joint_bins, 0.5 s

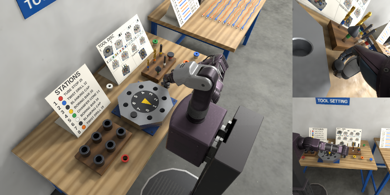R joints 18 76 -59 94 20 -44 97, 389 -472 807, 0 0 -100, 74 -68 0, 33, tips 13 17 104, 20 61 105, 5 62 105, -8 34 53, -18 33 48. Torso joints 734. Base. Camera -47 472 1997, 33 -52 -79, -84 -54 1

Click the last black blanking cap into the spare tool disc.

129 134 129 135 132 126 127 55 128 129 128 128 126 128 128 127 128 128 128 125 128 129 125 128 128 128 128
